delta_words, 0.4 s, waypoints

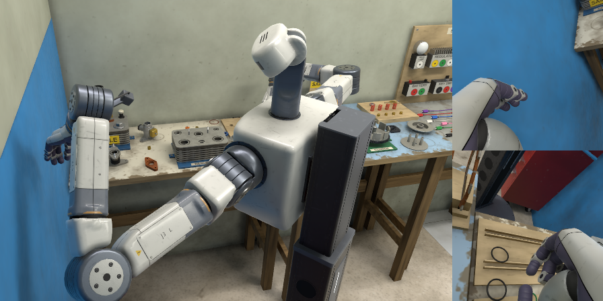R 227 786 1555, 0 100 0, -24 -1 -97, 4, tips 18 33 106, 18 61 108, 6 43 74, -10 40 66, -21 39 59. L -321 540 806, 0 100 0, 79 0 -61, 96, tips 15 12 123, 21 -106 124, 4 -106 125, -13 -107 122, -28 -104 102. Base. Camera 879, 2 52 86, 100 -3 0

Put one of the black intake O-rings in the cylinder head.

R right 3 down 45 away 10 ccw 7 open 1t500500500i500501500m500500499r500500500l500500500 L right 0 B500500500
